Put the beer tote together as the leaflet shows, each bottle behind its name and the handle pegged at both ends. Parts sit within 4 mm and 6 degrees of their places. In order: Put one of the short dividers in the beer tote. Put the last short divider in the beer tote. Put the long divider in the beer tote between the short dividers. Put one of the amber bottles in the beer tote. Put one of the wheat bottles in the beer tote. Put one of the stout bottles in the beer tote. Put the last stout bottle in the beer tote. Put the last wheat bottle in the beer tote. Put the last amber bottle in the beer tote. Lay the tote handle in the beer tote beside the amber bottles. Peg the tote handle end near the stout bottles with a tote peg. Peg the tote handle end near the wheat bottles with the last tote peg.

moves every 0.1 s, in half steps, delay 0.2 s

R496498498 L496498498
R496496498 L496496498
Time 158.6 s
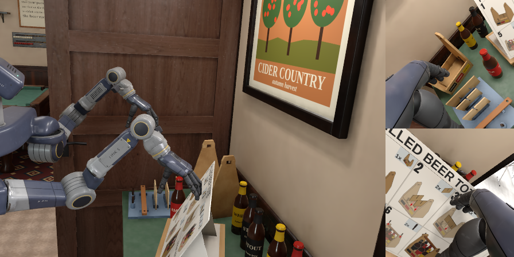C516 R498619488500600499600500493096t515488623i521606624m504606625r487607622l472604602e418623489 L452598595500600500400500507096t515512623i521394624m504394625r487393622l472396602e371597618

R497490496e500490500 L497490496e502492501
R497480496e500480500 L497480496e502482501
R496472498e500472500 L497470496e502472501
R496464498e501466498 L496464498e502466501
R498456499e501458498 L498456499e502458501
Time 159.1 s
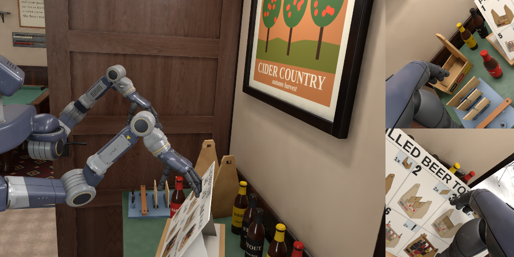C516 R498616488500600499600500493096t515488623i521606624m504606625r487607622l472604602e418621489 L452595595500600500400500507096t515512623i521394624m504394625r487393622l472396602e371594618

R499450497e503450499 L498450499e503452499
R497442496e504446500 L497442496e505450498
R497452496e503454499 L497450496e505458498
R497462496e500464500 L497462496e503464499
R498470499e500470500 L496470498e502470501
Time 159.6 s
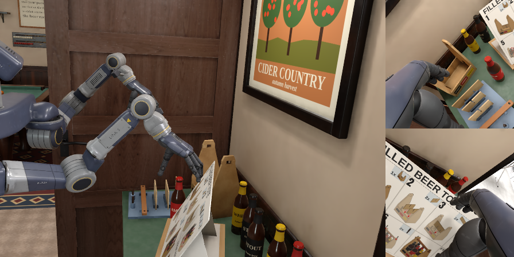C516 R498603488500600499600500493096t515488623i521606624m504606625r487607622l472604602e418609489 L452581595500600500400500507096t515512623i521394624m504394625r487393622l472396602e371582617

R498468499e500468500 L496468498e502470501
R496466498e501466498 L496464498e502466501
R496460498e501460498 L497458496e502460501
R497456496e500456500 L497454496e502458501
R497454496e500454500 L497454496e503458499
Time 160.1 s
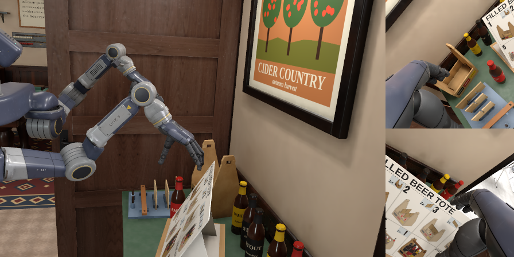C516 R498594489500600499600500493096t515488623i521606624m504606625r487607622l472604602e418599489 L452572595500600500400500507096t515512623i521394624m504394625r487393622l472396602e371573617

R496458498e500458500 L497458496e503460499
R496462498e501462498 L496462498e502462501
R497458496e501460498 L498458499e502460501
R497456496e501456498 L498456499e502458501
R497456496e500456500 L497456496e502458501
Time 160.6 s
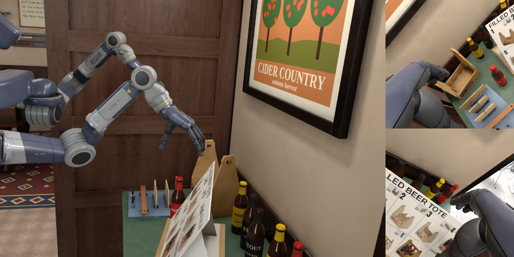C516 R498583488500600499600500493096t515488623i521606624m504606625r487607622l472604602e418588489 L452562595500600500400500507096t515512623i521394624m504394625r487393622l472396602e371561617

R496454498e500454500 L495454496e502456501
R496452498e500452500 L497452496e503456499
R496456498e500456500 L496454498e503458499
R497460496e501462498 L496460498e502462501
R497460496e501460498 L497458496e502460501
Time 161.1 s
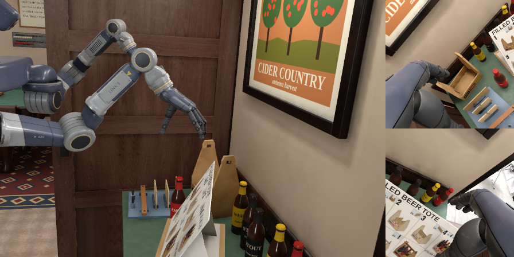C516 R498571488500600499600500493096t515488623i521606624m504606625r487607622l472604602e418575489 L452550595500600500400500507096t515512623i521394624m504394625r487393622l472396602e371549617

R497456496e500456500 L497456496e502458501
R496454498e500454500 L497454496e502456501
R496458498e500458500 L496458498e500460500
R496466498e500466500 L496466498e499466502
R497476496e498474499 L496476498e499474502
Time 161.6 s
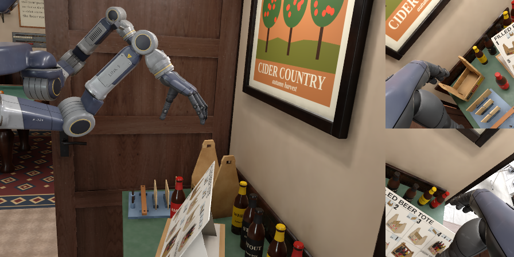C516 R498558488500600499600500493096t515488623i521606624m504606625r487607622l472604602e418564489 L452537595500600500400500507096t515512623i521394624m504394625r487393622l472396602e371537618

R497484496 L497484496
hold
hold
hold
hold
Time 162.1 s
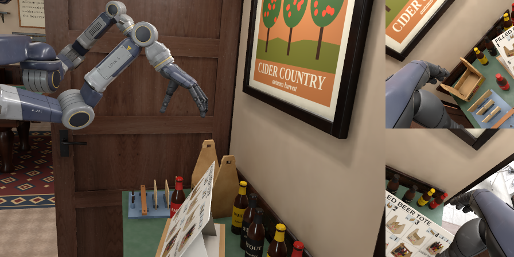C516 R498554488500600499600500493096t515488623i521606624m504606625r487607622l472604602e418558489 L452533595500600500400500507096t515512623i521394624m504394625r487393622l472396602e371532618

hold
R497496496
R500492496501500498500
R504484491501498494500e509498491
R509474486501498489500e515500483
R513464482502498487500e521498475
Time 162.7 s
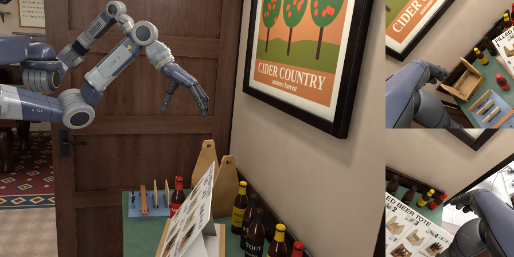C516 R498553488501600499600499494096t515488623i521606624m504606625r487607622l472604602e418558489 L452532595500600500400500507096t515512623i521394624m504394625r487393622l472396602e371532618

R516456481502496483500e526498468
R517448479501494480500e526500464
R516442477499492479500e530496457
R514438476498490477500e532494451
R513438477494488475500e533500440 L496498498
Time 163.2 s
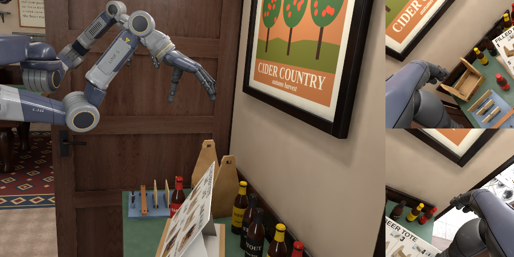C516 R504542484516599500599484498096t515488623i521606624m504606625r487607622l472604602e424558481 L452532595500600500400500507096t515512623i521394624m504394625r487393622l472396602e371532618

R510440480492486476500e534496434
R507446481489484477500e532494429
R502456486485482480500e528496423
R499470488482480482500e525496416
R497486492479478488500e520494412
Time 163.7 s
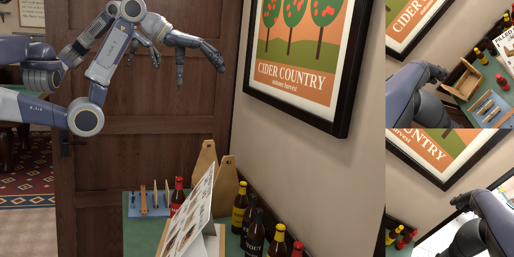C516 R508526479537593495592463513096t515488623i521606624m504606625r487607622l472604602e433557465 L452532595500600500400500507096t515512623i521394624m504394625r487393622l472396602e371532618

R495506493477476493500e516490408
R493526492476476499500e508492404
R492546489475478506500e501492405
R488566483474480512500e496488407
R485584475475480519500e488492405
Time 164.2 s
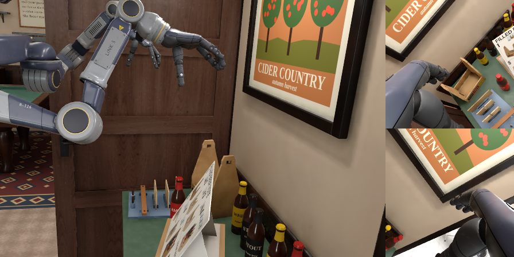C516 R508526477546588485585462537096t515488623i521606624m504606625r487607622l472604602e438555440 L452532595500600500400500507096t515512623i521394624m504394625r487393622l472396602e371531618

R481600466479482525500e482492409
R474610457481486531500e477488414
R465616448483488534500e473488418
R460616441486490538500e469490425
R453614437490494540500e467488431
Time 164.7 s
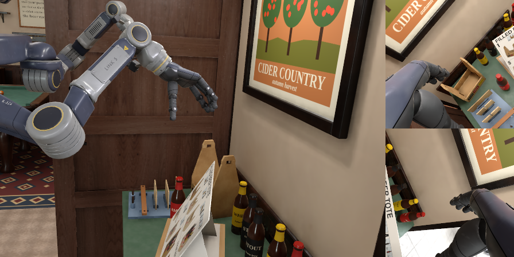C516 R503554468530591469581493558096t515488623i521606624m504606625r487607622l472604602e434552415 L452533595500600500400500507096t515512623i521394624m504394625r487393622l472396602e371532618

R446608436493498539500e467490440
R444598437495502538500e466490446
R440588440498502537500e467492453
R440576445500504533500e469490458
R446564452501506530500e474492467
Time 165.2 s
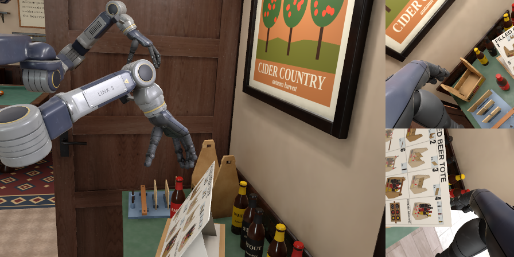C516 R488585450497593462575527560096t515488623i521606624m504606625r487607622l472604602e425549396 L452532595500600500400500507096t515512623i521394624m504394625r487393622l472396602e371532618

R451552459503506526500e477494473
R458540468503504521500e483494481
R467528477501504516500e488498488
R478518485500504509500e491502491
R486510491500502504500e495500496
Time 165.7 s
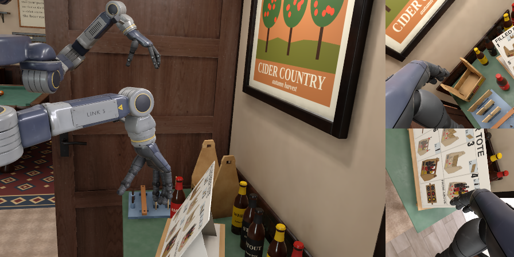C516 R474600439473589464569544558096t515488623i521606624m504606625r487607622l472604602e417548386 L452532595500600500400500507096t515512623i521394624m504394625r487393622l472396602e371532618

hold
hold
hold
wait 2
R497496496
hold
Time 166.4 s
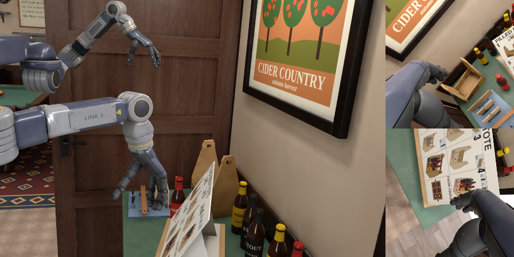C516 R472602438470589465568546557096t515488623i521606624m504606625r487607622l472604602e416547385 L452532595500600500400500507096t515512623i521394624m504394625r487393622l472396602e371532618

R496498498
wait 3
Lr500501500
Li501500500m501500500r500518501l500505503
Li502500500r501548490l503533506
Li502500500m502500500r502563461l507560489
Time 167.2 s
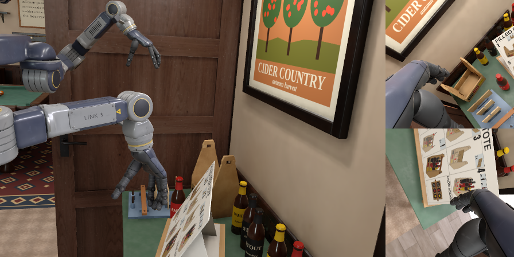C516 R472601438470589465568546557096t515488623i521606624m504606625r487607622l472604602e416547385 L452532595500600500400500507096t515512623i521394624m504394625r488394622l472396602e371532618

Lr502544449l507557460
Lr501518458l502530455
Ll501505469
Lr501500494l500499491
R495498497 L497502496t500497501i501506501m500503500r501500497l501500496
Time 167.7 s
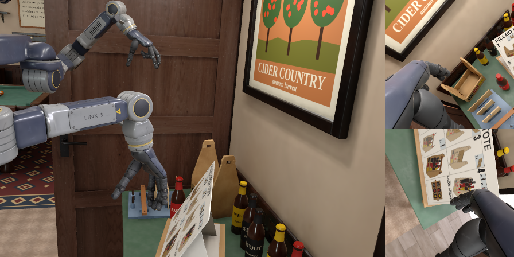C516 R472601438470589465568546557096t515488623i521606624m504606625r487607622l472604602e416547385 L452532595500600500400500507096t515512623i523394624m506394625r490460570l478462567e371532618

R488494492506500496500 L496522480t500489501i501515501m500512500
R478488485511500492500 L495548460503502499500t500489501i500514501m500512500r500500499
R474486481511500490500 L496566443508506497500t500488500i500511500m500512500e496534505
R472486480511498490500 L496576434509510495500t500489500i500511500m500512500e496534503
R474486481511498490500 L495582431511512496500t500487500i500511500m500512500
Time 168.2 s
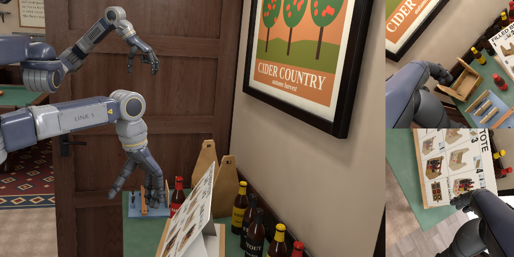C516 R469600437473591469570540559096t515488623i521606624m504606625r487607622l472604602e412548382 L452540590500600502400500508079t515502624i524409626m506405625r490460566l479461560e370535618

R476486482513500491500 L496584429511512496500t500487500i500511500m500512500
R475486483513500491500 L496586429511512496500t500488500i500512500m500512500
R475488483511500490500 L495584431512514497500t500490500i500512500m500512500
R473488483511500490500 L495582433512514497500t500491500i500506500m500512500e522520500
R473486483513498491500 L495584433511512496500t500490500i500506500m500505500e527518500
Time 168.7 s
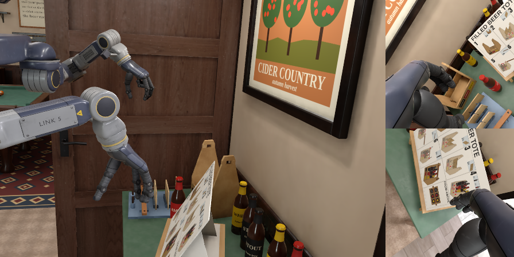C516 R463596432483596480573526563096t515488623i521606624m504606625r487607622l472604602e399552373 L452563571504599512402502520043t515483624i524427626m506424625r490460566l479461560e372545619

R473486483513498491500 L495584431511510496500t500497500m500505500e543520498
R473486483511500490500 L499582433511510496500t500496500e560522491
R475486483511500490500 L501584434511512496500t500497499i500503499m500503499e566524487
R475488483511500490500 L499584433509512495500t501488497i499506498m500506498r500499498l500499498e572528479
R475488483513500491500e446518492 L492584434512512494500t500499500i500499500m501500500r500499500l500499500
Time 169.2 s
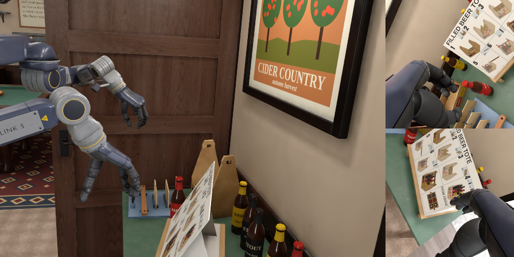C516 R456593428493599491574511566096t515488623i521606624m504606625r487607622l472604602e385558368 L452587553509597522405502531025t515474625i524434626m506434625r490460566l479461560e382551618

R475488483513498491500e451516496 L486582433513514495500m500499501
R483492490e471516500 L477580433513514495500m500497501r500500501l500500501
R493496497 L469580436514514494500i500499500
L465580439513514495500
L464576441511512496500
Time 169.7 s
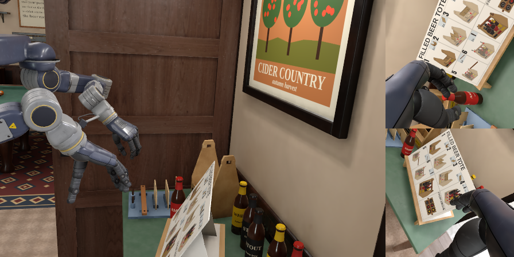C516 R452590425500600500574500567096t515488623i521606624m504606625r487607622l472604602e372564367 L449610535516593532409501543022t515472624i524434625m506435625r490459566l479461560e404560609

L470562452506508496500
L478544467
L488522483
L494506495
hold
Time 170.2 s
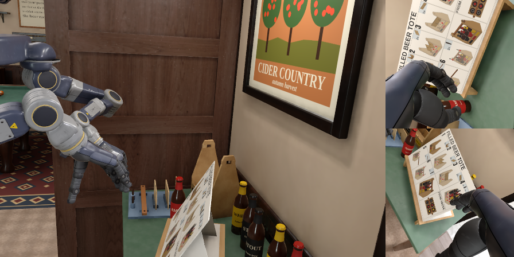C516 R452590424499600500574500567096t515488623i521606624m504606625r487607622l472604602e372564367 L442627522521591537413500549023t515472624i524434625m506434625r490459566l479461560e417575595

hold
hold
hold
R496500503
L496498503
hold
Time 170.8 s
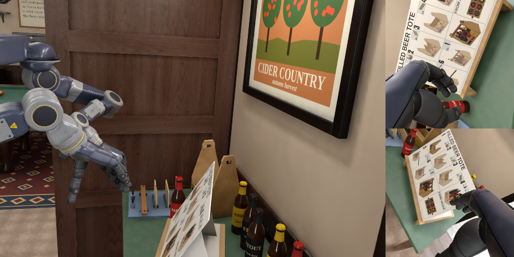C516 R452590425499600500574500567096t515488623i521606624m504606625r487607622l472604602e372564367 L442627522521591537413500549023t515472624i524434625m506434625r490459566l479461560e417576594

hold
hold
B501500502
B506501507
B514501515
B521502523
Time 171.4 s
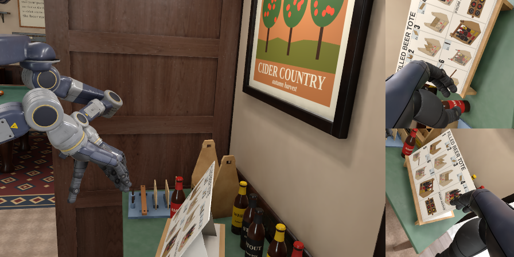C516 R452590425500600500574500568096t515488623i521606624m504606625r487607622l472604602e372564367 L442627522521591537413500549023t515472624i524434625m506434625r490459566l479461560e417575594

L507502503 B528503532
B535504539
B541504545
B545505551
B548506556
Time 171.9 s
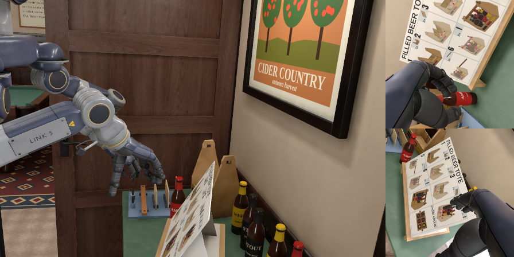C516 R474591438500600500565500576096t515488623i521606624m504606625r487607622l472604602e398564371 L453627534517591539408500539023t515472624i524434625m506434625r490459566l479461560e419575602

B552507559
L496500505500500500500 B554507561
L498500504 B555508562
B555508562
B554507561
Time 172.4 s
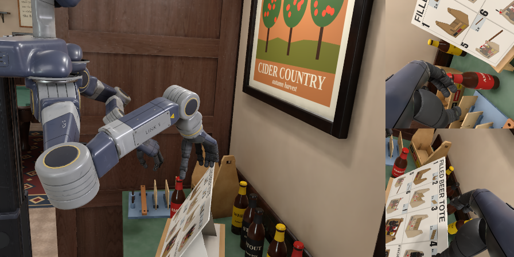C516 R511591471499600500547500588096t515488623i521606624m504606625r487607622l472604602e450564387 L469627559507591542402500517023t515472624i524434625m506434625r490459566l479461560e421575618

B552506559
B549506555
B544506550
B539505545
B534504539
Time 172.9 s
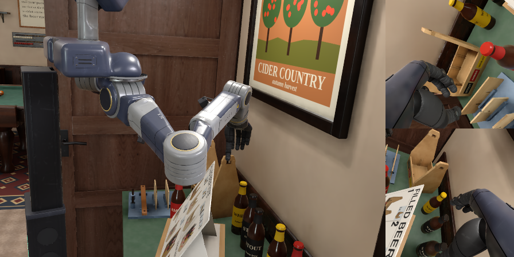C516 R541591512499600500526500596096t515488623i521606624m504606625r487607622l472604602e500564417 L480627588498591542400500495023t515472624i524434625m506434625r490459566l479461560e420575635

B528503532
B521502524
B513501515
B506500507
hold
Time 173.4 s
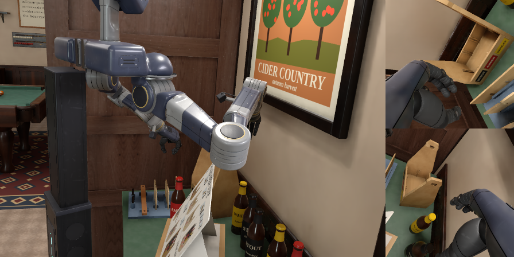C516 R552591537499600500514501599096t515488623i521606624m504606625r487607622l472604602e526564440 L483627606492591542402500482023t515472624i524434625m506434625r490459566l479461560e417575645

hold
hold
hold
hold
hold
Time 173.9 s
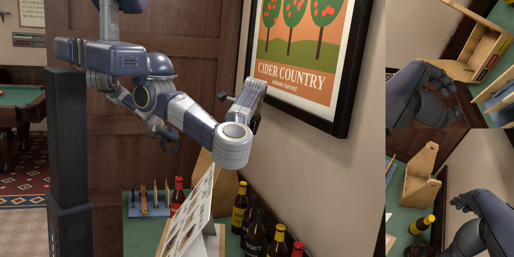C516 R552590538500600500513500599096t515488623i521606624m504606625r487607622l472604602e529564442 L482627606492591542402500482023t515472624i524434625m506434625r490459566l479461560e417576645

hold
L495498497
hold
L498502499
L500528496
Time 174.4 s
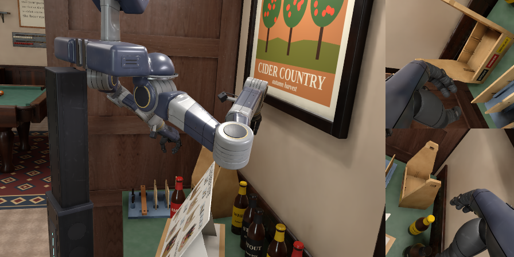C516 R553591538499600500513500599096t515488623i521606624m504606625r487607622l472604602e529564442 L483627606492591542402500482023t515472624i524434625m506434625r490459566l479461560e417575646

L502560487
L501586480
L500600478500502500500e515538478
L501604476e517538475
L502604477e514542471
